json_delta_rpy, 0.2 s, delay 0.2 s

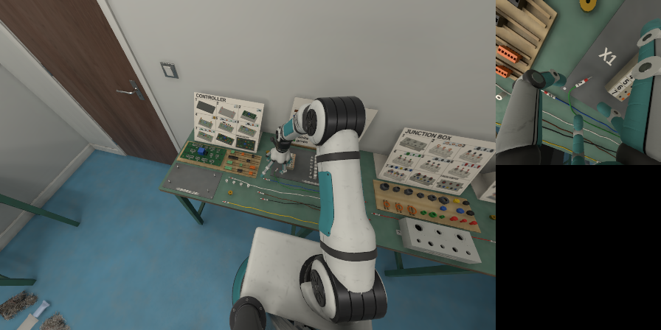R 588 184 919, 0 0 -100, -30 -95 0, 68, tips 0 -44 145, 113 -36 129, 24 34 144, -24 33 144, -113 -36 129. Base. Camera 12 206 1760, 53 14 -83, 25 -97 0

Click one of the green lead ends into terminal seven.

{"arm": {"grip": 0.49, "thumb": {"thumb_x": 0.0, "thumb_y": -9.2, "thumb_z": 0.5}, "middle": {"middle_x": -7.1, "middle_y": -10.3, "middle_z": -6.8}, "ring": {"ring_x": 7.2, "ring_y": -9.6, "ring_z": -6.8}}}
